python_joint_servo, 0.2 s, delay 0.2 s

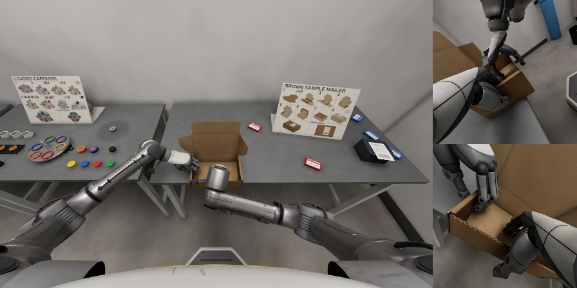R joints 25 17 -68 108 -3 -93 79, 472 6 23, -9 0 -100, 99 -6 -9, 83, tips 11 2 134, 25 100 135, 6 101 135, -11 101 131. L joints 21 39 -36 104 81 -63 -52, 518 135 38, 1 -20 -98, -3 98 -20, 3, tips 20 -56 131, 24 -75 135, 7 -76 134, -12 -77 131. Torso joints 827. Base. Head 0 50. Camera 126 2 722, 64 0 -76, 0 -100 0
right.servo_j([0.429, 0.295, -1.188, 1.880, -0.045, -1.629, 1.375])
right.gripper.move(0.083)
right.move_thumb(0.011, 0.002, 0.134)
right.move_index(0.025, 0.100, 0.135)
right.move_middle(0.006, 0.101, 0.135)
right.move_ring(-0.011, 0.101, 0.131)
left.servo_j([0.374, 0.685, -0.626, 1.822, 1.414, -1.093, -0.911])
left.gripper.move(0.003)
left.move_thumb(0.020, -0.056, 0.131)
left.move_index(0.024, -0.075, 0.135)
left.move_middle(0.007, -0.076, 0.134)
left.move_ring(-0.012, -0.077, 0.131)
torso.move(0.827)
base.move(0.000, 0.000, 0.000)
head.move(0.000, 0.872)

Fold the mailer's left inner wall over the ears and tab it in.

right.servo_j([0.424, 0.297, -1.173, 1.862, 0.002, -1.615, 1.366])
right.gripper.move(0.088)
right.move_index(0.025, 0.101, 0.135)
right.move_middle(0.006, 0.112, 0.136)
right.move_ring(-0.011, 0.100, 0.131)
left.servo_j([0.328, 0.677, -0.528, 1.747, 1.626, -1.073, -1.110])
left.gripper.move(0.000)
left.move_thumb(0.022, -0.079, 0.119)
left.move_index(0.023, -0.058, 0.130)
left.move_middle(0.006, -0.068, 0.132)
left.move_ring(-0.011, -0.071, 0.130)
base.move(0.000, 0.000, -0.001)
